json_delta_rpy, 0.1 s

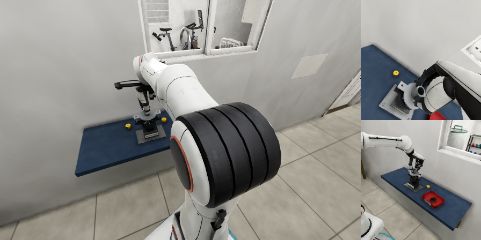R 591 -138 188, 0 -1 -100, 96 -29 1, 27, tips 21 41 176, 33 89 178, 8 90 177, -14 61 79, -31 59 72. Base. Camera 7 102 613, 60 -48 -64, -63 -78 0

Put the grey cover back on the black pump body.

{"arm": {"position": {"x": -0.1, "y": -0.6, "z": 0.2}, "grip": 0.09}}
